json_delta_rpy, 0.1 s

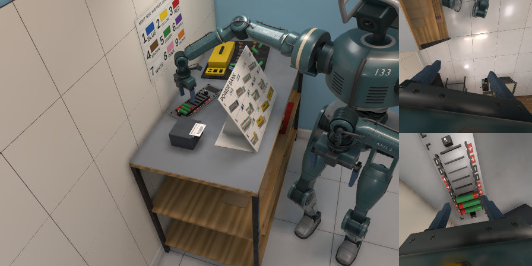R 236 -735 75, 0 -1 -100, 10 99 -1, 71. L 411 67 223, 0 0 -100, 0 100 0, 110. Base. Camera 1099 274 1044, -49 -55 -68, -66 74 -13

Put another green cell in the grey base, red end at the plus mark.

{"right": {"position": {"x": -9.8, "y": -3.9, "z": 10.6}, "rotation": {"roll": -0.1, "pitch": 0.0, "yaw": -8.4}}}
